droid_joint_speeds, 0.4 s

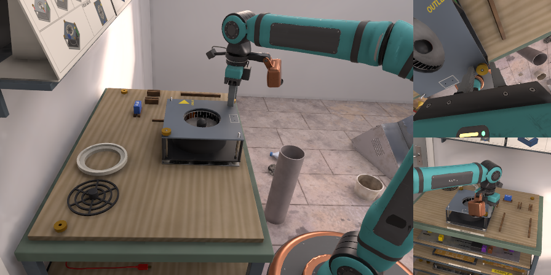R joints 34 -7 104 0 84 154, 489 -292 123, -1 1 -100, -15 -99 -1, 34. Camera 528 585 560, 3 -83 -56, -99 -8 7

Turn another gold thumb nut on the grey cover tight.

[-0.01, 0.00, 0.00, -0.01, 0.00, -1.98, 0.69]
